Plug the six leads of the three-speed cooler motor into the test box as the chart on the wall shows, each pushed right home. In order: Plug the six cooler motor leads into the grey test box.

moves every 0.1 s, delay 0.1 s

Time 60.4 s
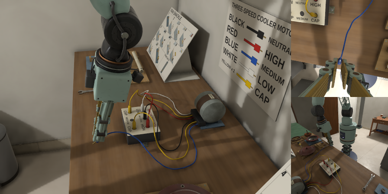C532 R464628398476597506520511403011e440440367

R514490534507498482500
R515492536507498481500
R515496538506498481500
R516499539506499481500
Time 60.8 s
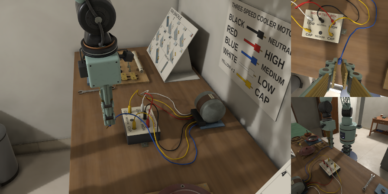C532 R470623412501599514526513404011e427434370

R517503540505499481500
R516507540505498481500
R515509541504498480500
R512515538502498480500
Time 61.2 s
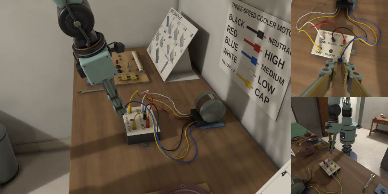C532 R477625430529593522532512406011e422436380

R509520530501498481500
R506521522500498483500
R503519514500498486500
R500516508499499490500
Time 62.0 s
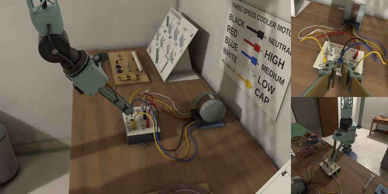C532 R481636443556580523538500407011e421452407

hold
hold
R500504500500499499500
R499508500500498498500
R500511500
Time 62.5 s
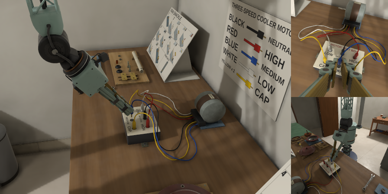C532 R481636443556580523538500407011e422453408

R499511499
R500511499
R500510500
R500509500
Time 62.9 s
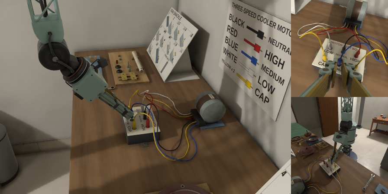C532 R481641443557579524539499408011e424458412

R500511500
R499509500
R500511500
R500510500
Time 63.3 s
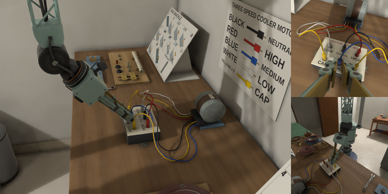C532 R481643443558578524539499408011e425460414

hold
hold
R499506500499500502500
hold
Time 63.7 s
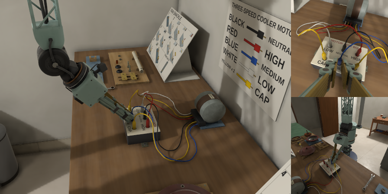C532 R481644443558577524539499408011e425461415

R499505500
R499501499
R499499499
hold
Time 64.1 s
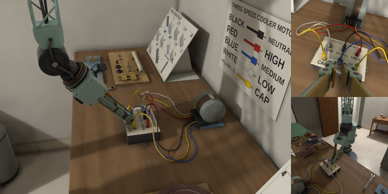C532 R481644443558578524539499408011e425461414

R499499500
hold
hold
R499499500500500500522
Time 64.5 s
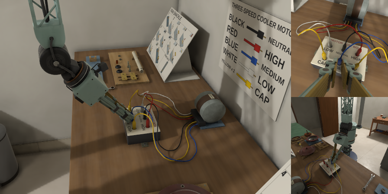C532 R481644443557579523539499408011e425460414

hold
hold
hold
hold
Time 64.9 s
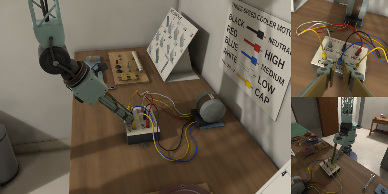C532 R480644443557578523539499408018e425460414

hold
R498497499
R494490497
R487480495
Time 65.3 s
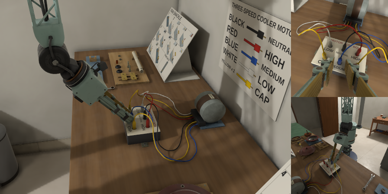C532 R480643443557579523539499408034e425460414

R481471492
R478465491500500500516
R475461489
R475462490499500501536
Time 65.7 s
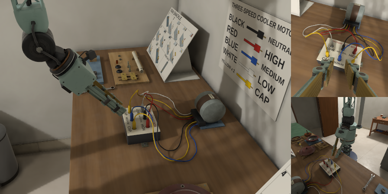C532 R473633440557578524539499408034e416449407

R477466491
R483473493499501500525
R488481495500501500500
R493488497
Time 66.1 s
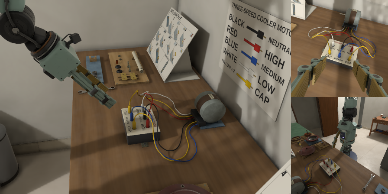C532 R464618436557579524539499408080e403436396

R497495499
hold
hold
hold
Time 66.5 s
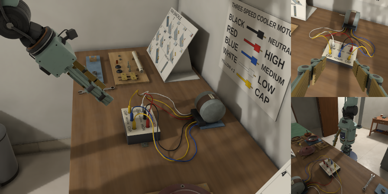C532 R462615436557579524539499408080e400433394

hold
hold
hold
hold
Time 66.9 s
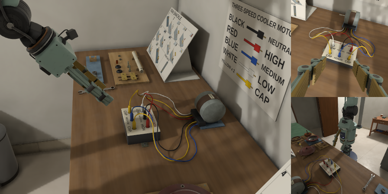C532 R462615436557579523539499408080e400433394

hold
hold
hold
hold
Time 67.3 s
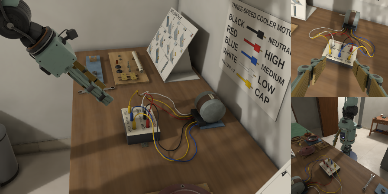C532 R462615436557579523539499408080e400433394

done
